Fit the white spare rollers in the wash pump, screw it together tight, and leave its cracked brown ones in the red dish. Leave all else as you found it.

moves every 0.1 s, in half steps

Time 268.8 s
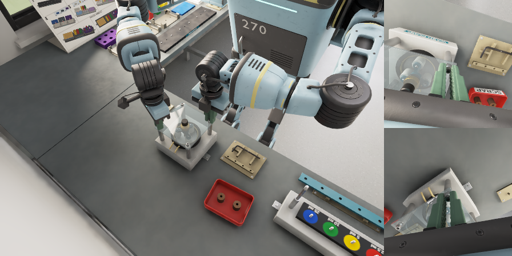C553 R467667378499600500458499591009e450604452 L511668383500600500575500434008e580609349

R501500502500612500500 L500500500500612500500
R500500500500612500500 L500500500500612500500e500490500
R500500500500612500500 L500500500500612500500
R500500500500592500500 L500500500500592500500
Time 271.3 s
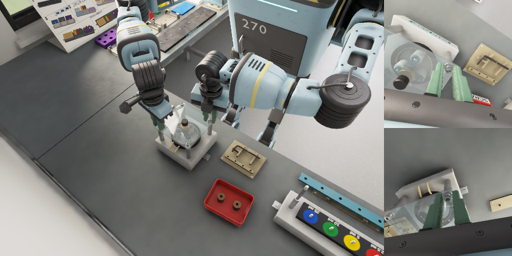C553 R467668378499600500423499564017e450604452 L511668383500600500596500473016e580610349

R500498500500388500500 L500500500500388500500e500504500
R500498500500388500500 L500500500500388500500
R500500500500388500500 L500500500500388500500
R500502500500386500500 L500500500500386500500
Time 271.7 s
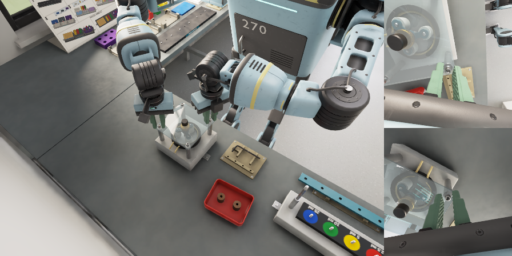C553 R467667378499600500401499483017e450604452 L511668383500600500583500555016e580612349

R500500500500388500500 L500500500500388500500e499506503
R500500500500388500500 L500500500502388499500
R500500500500388500500 L500500500502388499500
R500502500500388500500 L500502500500388500500
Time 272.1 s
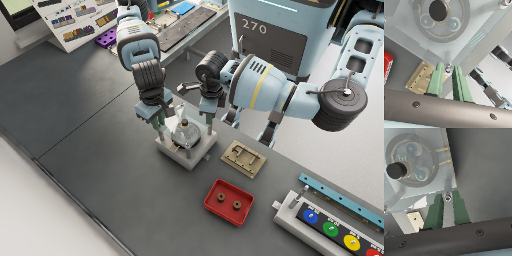C553 R467667378499600500448500415017e450604452 L511668383500600500513500599016e581614349

R500500500500386500500 L500500500500386500500e498508501
R500500500500386500500e501494497 L500500500500386500500
R500500500500388500500 L500500500500388500500
R499498498500388500500 L500500500500388500500
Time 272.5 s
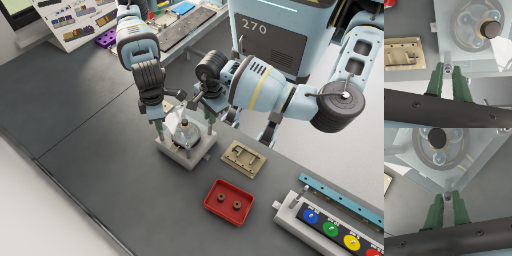C553 R467667378499600500531500405017e450603452 L511668383500600500434500575016e581616350

R500502500503388501500 L500502500502388499500
R500500500501388502500 L500498500500388500500
R500500500500388500500 L500500500500388500500e501512502
R500500500500386500500 L500500500500386500500
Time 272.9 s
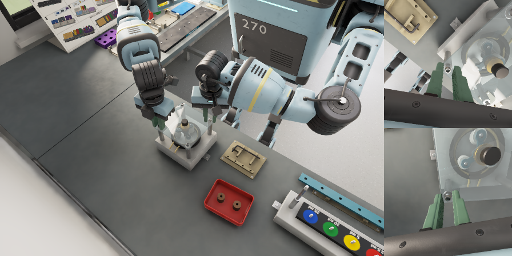C553 R467667378499600500592501461017e450604452 L511668383500600500400500499016e581620351

R500500500500400500484 L500500500500400500484
R500498500500444500500 L500500500500444500500
hold
hold
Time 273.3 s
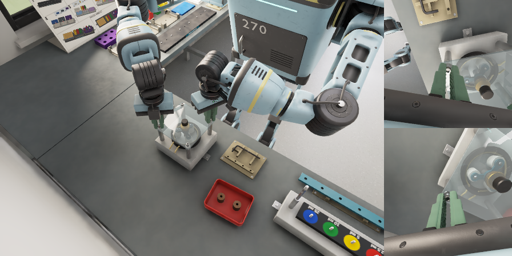C553 R467667378499600500600501506009e450604452 L511668383500600500411501454008e581623351

R500500500500514500500 L500500500500514500500
R500500500500558500500e500492500 L500500500500558500500
R500500500500596500500 L500500500500596500500
R500500500500610500500 L500500500500610500500e499478494
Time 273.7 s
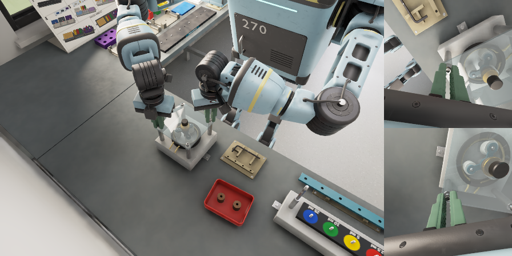C553 R467667378499600500594501467009e450603452 L511668383500600500400500492008e581621351

R500500500500612500500 L500500500500612500500
R500500500500612500500 L500500500500612500500
R500500500500612500500 L500500500500612500500
R500500500500612500500 L500500500500612500500e500482496
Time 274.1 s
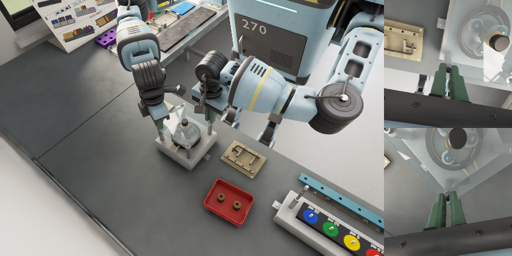C553 R467667378499600501537501407009e450603452 L511668383501600500428500570008e580618350

R500500500500612500500 L500500500500614500500
R500500500498612501500 L500500500500614500500
R500500500498614501500e500494500 L500500500500612500500
R500500500500614500500 L500500500500612500500
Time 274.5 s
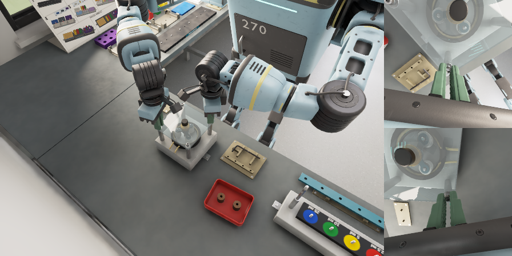C553 R467667378499600500454500411009e450603452 L511668383501600500506500600008e580615349

R500500500500614500500 L500500500500612500500e499484498
R500500500500612500500 L500500500500612500500
R500500500500612500500 L500500500500614500500
R500500500500612500500 L500500500500612500500
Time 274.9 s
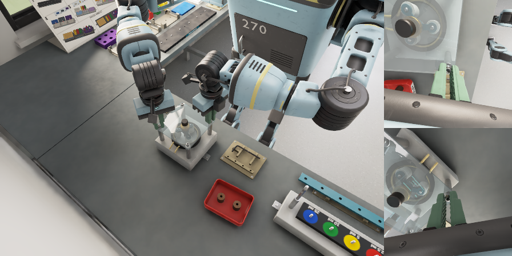C553 R467667378499600501403499477009e450604451 L511668383501600500580500560008e580612349

R500500500500612500500 L498500501500612500500e499488498
R500500500500612500500 L498500501500612500500
R500500500500612500500 L498500501500612500500
R500500500500612500500 L500500500500612500500e502490499
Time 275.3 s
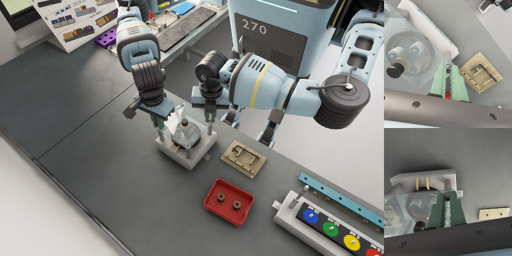C553 R467667378499600501419499558009e450604452 L511668382501600500598499480008e580610349

R500500500501612502500 L500500500501612502500
R500500500501614502500e500494500 L500500500500614500500
R500500500500614500500 L500500500500614500500
R500500500500612500500 L500500500500612500500e500490500
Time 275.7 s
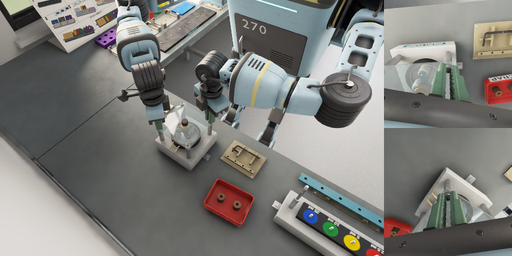C553 R467668378499600501492499600009e450604452 L511668382500600500548500412008e580609349

R500500500500612500500 L500500500500612500500
R500500500500604500500 L500500500500604500500
R500500500500564500500 L500500500500564500500
R500500500500522500500 L500500500500522500500
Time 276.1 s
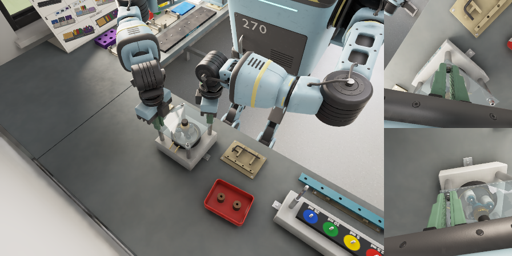C553 R467668378499600501558500582009e450604452 L511668383500600500481500402008e580608349

hold
hold
R500500500500500500510 L500500500500500500510
R500500500500500500507 L500500500500500500508
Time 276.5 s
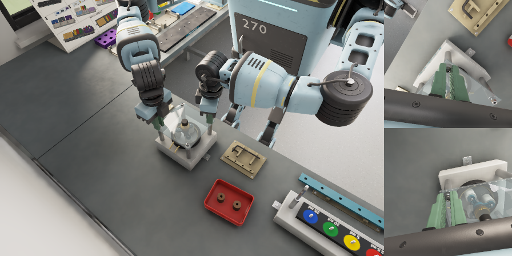C553 R467668378499600501559500581017e450604452 L511668382500600500479500402011e580608349

hold
hold
R500500500500492500500 L500500500500492500500
R500500500500452500500 L500500500500452500500e499498498
